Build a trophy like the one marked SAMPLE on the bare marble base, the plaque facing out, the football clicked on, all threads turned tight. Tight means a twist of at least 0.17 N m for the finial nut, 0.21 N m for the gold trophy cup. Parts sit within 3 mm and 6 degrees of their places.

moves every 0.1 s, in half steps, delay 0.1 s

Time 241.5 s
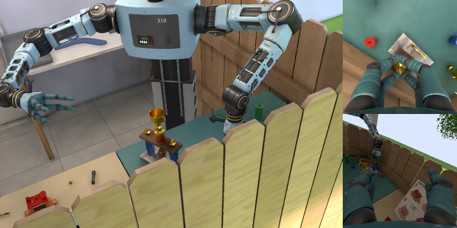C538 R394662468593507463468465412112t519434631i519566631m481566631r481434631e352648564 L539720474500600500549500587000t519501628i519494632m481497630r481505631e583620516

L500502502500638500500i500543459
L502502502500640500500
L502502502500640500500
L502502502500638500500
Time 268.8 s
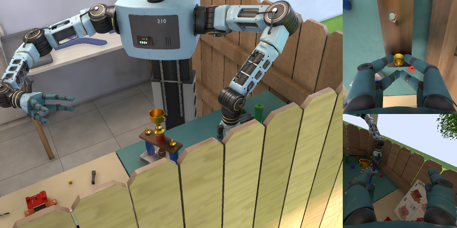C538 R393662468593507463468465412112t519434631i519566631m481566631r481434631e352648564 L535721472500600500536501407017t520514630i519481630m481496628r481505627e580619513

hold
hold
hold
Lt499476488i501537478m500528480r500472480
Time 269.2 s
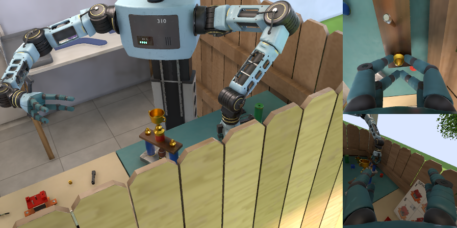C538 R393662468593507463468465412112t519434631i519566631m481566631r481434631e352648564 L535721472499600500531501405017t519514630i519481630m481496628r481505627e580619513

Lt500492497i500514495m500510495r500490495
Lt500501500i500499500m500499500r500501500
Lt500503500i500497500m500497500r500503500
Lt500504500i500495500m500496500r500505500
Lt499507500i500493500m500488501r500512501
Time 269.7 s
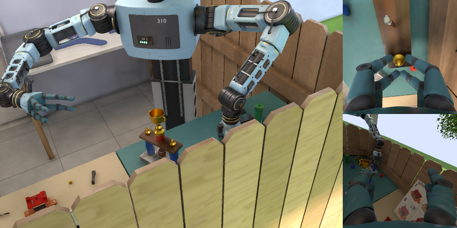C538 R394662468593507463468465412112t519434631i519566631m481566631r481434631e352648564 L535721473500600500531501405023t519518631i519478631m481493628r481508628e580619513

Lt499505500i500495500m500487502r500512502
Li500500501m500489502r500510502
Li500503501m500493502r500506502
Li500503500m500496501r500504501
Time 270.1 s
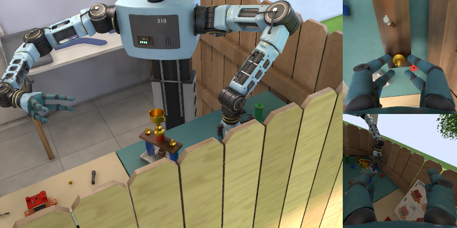C538 R394662468593507463468465412112t519434631i519566631m481566631r481434631e352648564 L535721472500600500530501405033t518523631i519474631m481480630r481520630e580619513

Li500502500
hold
Lm500499500
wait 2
Le506506504
Le518528510
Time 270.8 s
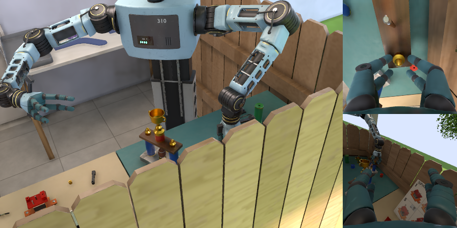C538 R394662468593507463468465412112t519434631i519566631m481566631r481434631e352648564 L535721472500600500530500405030t518523631i519477631m481477631r481522631e580619513

Le528542517
Le530554519
Le526548520
hold
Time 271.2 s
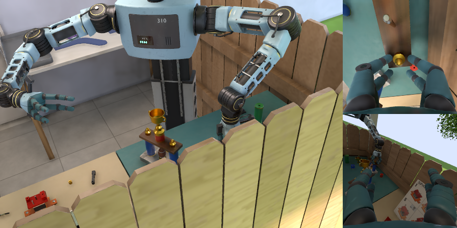C538 R394662468593507463468465412112t519434631i519566631m481566631r481434631e352648564 L535721472500600501530501405030t518523631i519477631m481477631r481522631e583624515

hold
hold
hold
hold
L502470502e502482508
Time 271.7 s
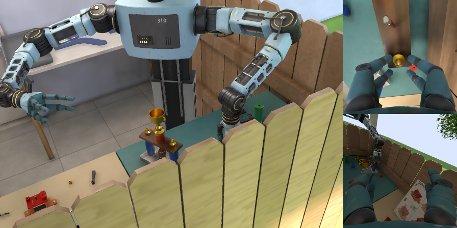C538 R394662468593507463468465412112t519434631i519566631m481566631r481434631e352648564 L535721472500600500530500405030t518523631i519477631m481477631r481522631e585628516

L502440502496500500500e506466518
L500416504486500498500e523464540
L500410506472500499500
L500420508456500497500
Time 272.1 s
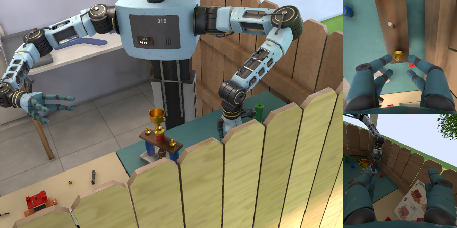C538 R394662468593507464468465412112t519434631i519566631m481566631r481434631e352648564 L535713472500600498530498405030t518523631i519477631m481477631r481522631e587625519

L500432508446500497500
L498442508444500497500
L498448506450500497500
L498464504466500499500
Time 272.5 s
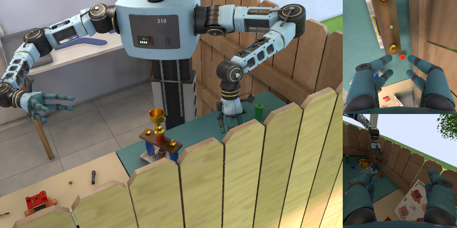C538 R394662469593507464468465412112t519434631i519566631m481566631r481434631e352648564 L536701473501596472530473409030t518523631i519477631m481477631r481523631e595631533

L498480502
hold
L500500502496500500500
hold
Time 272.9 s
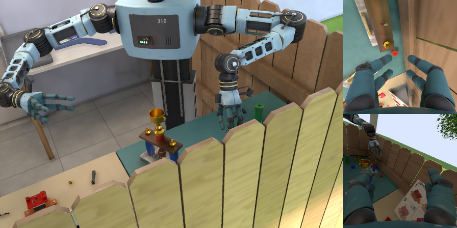C538 R394662468593507463468465412112t519434631i519566631m481566631r481434631e352648564 L535696473502591458530459413030t518523631i519477631m481477631r481523631e597638538

hold
hold
hold
B496500500
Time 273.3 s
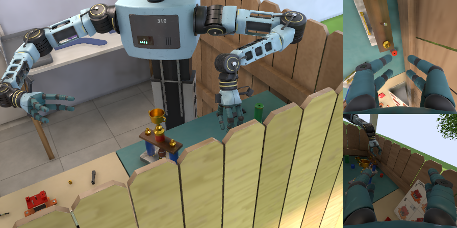C538 R394662468593507463468465412112t519434631i519566631m481566631r481434631e352648564 L535696473502590457530459414030t518523631i519477631m481477631r481523631e597639539

B483500500
B467500501
B456500501
B454500500
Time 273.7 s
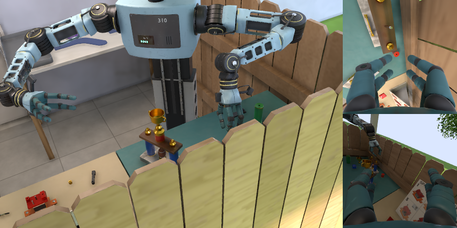C538 R395663473593507464468466412112t519434631i519566631m481566631r481434631e353648571 L536697478502591458530459414030t518523631i519477631m481477631r481523631e599640547

B461500500
B476500500
hold
L496508482
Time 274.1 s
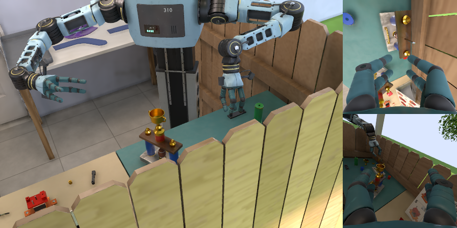C538 R399661494593507464468464412112t519434631i519566631m481566631r481434631e357648586 L541695498502590456530458414030t518523631i519477631m481477631r481523631e602639562

hold
hold
hold
hold
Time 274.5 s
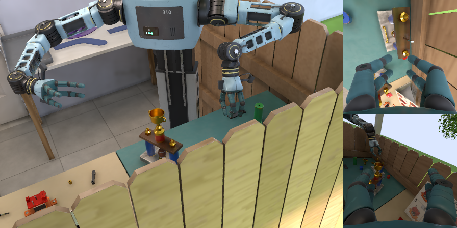C538 R398663489593507464468466412112t519434631i519566631m481566631r481434631e357648586 L540696494502591458530459414030t518523631i519477631m481477631r481523631e602639561

hold
hold
hold
hold
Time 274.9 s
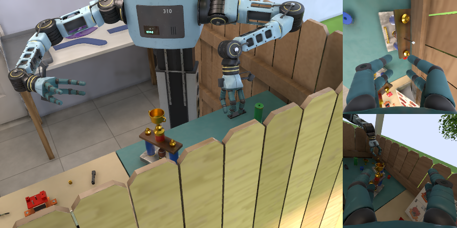C538 R399662491593507464468465412112t519434631i519566631m481566631r481434631e357648586 L540696495502590457530459414030t518523631i519477631m481477631r481523631e602639561

Le498510504
Le498518504
Le498536504
Le496556508
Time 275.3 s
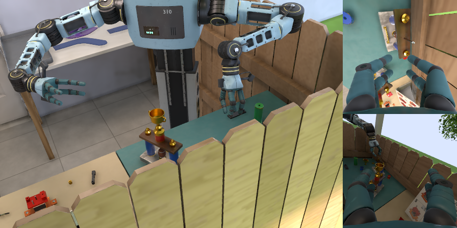C538 R399662491593507464468465412112t519434631i519566631m481566631r481434631e357648586 L540696495502590457530459414030t518523631i519477631m481477631r481523631e602640562

Le488582510
Le478606514
Le466620517
R500500504 Le460612515
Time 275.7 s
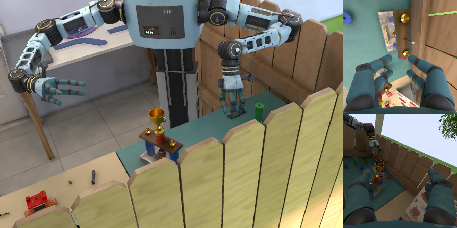C538 R399662491593507464468465412112t519434631i519566631m481566631r481434631e357648586 L540696495502590457530459414030t518523631i519477631m481477631r481523631e601653564

L500502504
hold
hold
hold
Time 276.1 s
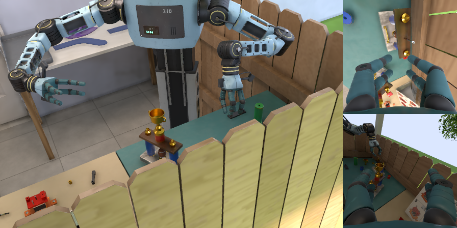C538 R399662491593507464468465412112t519434631i519566631m481566631r481434631e357648586 L540695495502590457530459414030t518523631i519477631m481477631r481523631e596666566

hold
L489490472502496502500t500510500i500490500m500490500r500510500e487504458
L479478444504486506500e467514423
L473468425506458520500
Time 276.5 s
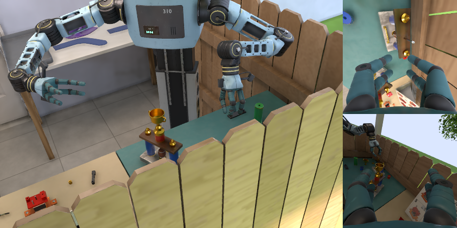C538 R399662491593507464468465412112t519434631i519566631m481566631r481434631e357648586 L540695495502591458530459414034t518525631i519475631m481475631r481524631e595667565

L471468423505428534500e438526407
L471476431499406544500e441528427
L475484438491396550500e443534451
L479494446483394554500
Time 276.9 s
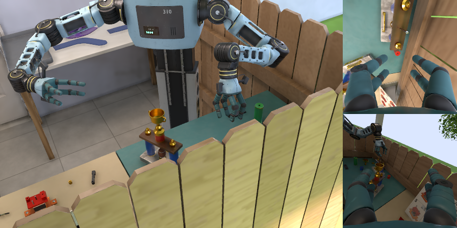C538 R398662490593507464468465412112t519434631i519566631m481566631r481434631e357648586 L535691482502592461562469428049t518533631i519467631m481468631r481532631e587671551

L481504450479394558500
L483514454475394560500
L483524458475396564500
L485528460473398569500e441568531
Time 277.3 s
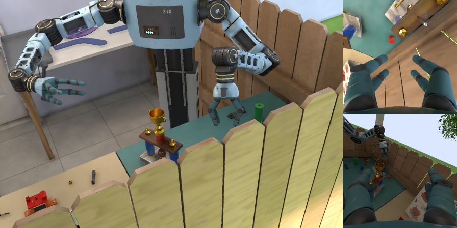C538 R398662491593507464468465412112t519434631i519566631m481566631r481434631e357648587 L531690473499588453598491480050t518533631i519467631m481467631r481532631e578679548

L487532466475400572500e433570541
L491534470477404574500e427568545
L493536472481406576500
L494538474485406578500
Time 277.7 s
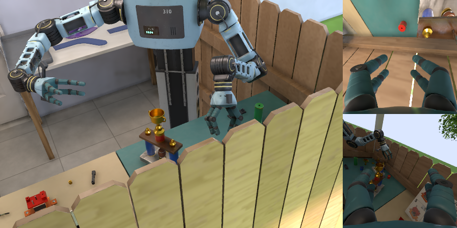C538 R398662491593507464468465412112t519434631i519566631m481566631r481434631e357648587 L529694466496580440589530534050t518533631i519467631m481467631r481532631e568690554

L494540476490408580500
L494542478494408580500
L496542478498410580500
L496544478502410580500
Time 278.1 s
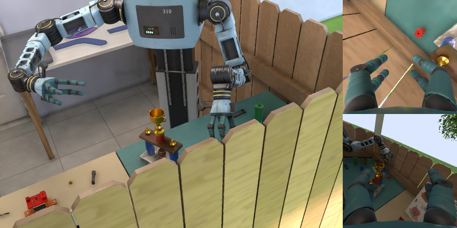C538 R398662491593507464468465412112t519434631i519566631m481566631r481434631e357648586 L527700461494574433540563566050t518533631i519467631m481467631r481532631e553699560

L496544476504410580500
L494544476506410580500
L494544476507410578500
L494546478507408574500
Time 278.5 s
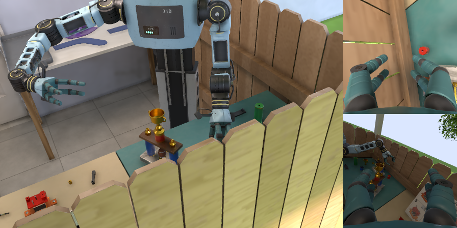C538 R398662491593507464468465412112t519434631i519566631m481566631r481434631e357648586 L525706456495573432473565571050t518533631i519467631m481467631r481532631e536702562

L494548478507406572500e424486489
L494552480507406568500e452488489
L496554478505404566500e474490486
L498560478501402562500e490492484
